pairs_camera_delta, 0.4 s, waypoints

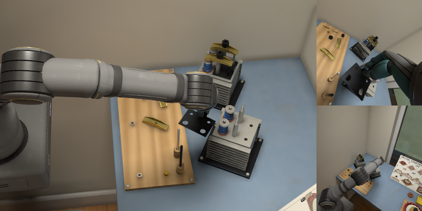R 104 13 1153, 0 64 77, 42 -70 58, 0, tips 14 34 104, 20 45 105, 4 43 105. Base. Camera 1071, 0 -64 -77

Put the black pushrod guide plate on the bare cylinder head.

position x=+19 y=-3 z=-4 rotation rx=+0.0 ry=+8.7 rz=+10.5 thumb thumb_x=+0 thumb_y=+18 thumb_z=-8 index index_x=-2 index_y=-10 index_z=-4 middle middle_x=+0 middle_y=-7 middle_z=-4 | base forward=+0 left=+0 turn_left=+0.0
